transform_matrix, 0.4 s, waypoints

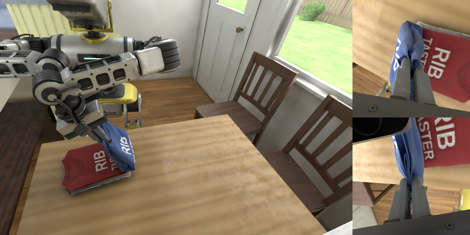R 321 24 977, -5 36 -93, 22 -90 -36, 5. L 428 49 977, -12 35 -93, 20 -91 -37, 5. Base. Camera 833 164 1395, -75 19 -64, 17 98 9
right matrix: 0.974 0.223 -0.048 0.321 0.225 -0.904 0.363 0.024 0.037 -0.364 -0.931 0.977; gripper: 0.005
left matrix: 0.972 0.202 -0.119 0.428 0.231 -0.909 0.347 0.049 -0.038 -0.365 -0.930 0.977; gripper: 0.005
base: 0.000 0.000 0.000

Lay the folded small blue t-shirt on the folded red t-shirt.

right matrix: 0.972 0.224 -0.068 0.342 0.232 -0.878 0.419 -0.069 0.034 -0.423 -0.905 0.923; gripper: 0.000
left matrix: 0.973 0.193 -0.128 0.449 0.229 -0.884 0.407 -0.043 -0.035 -0.426 -0.904 0.922; gripper: 0.000
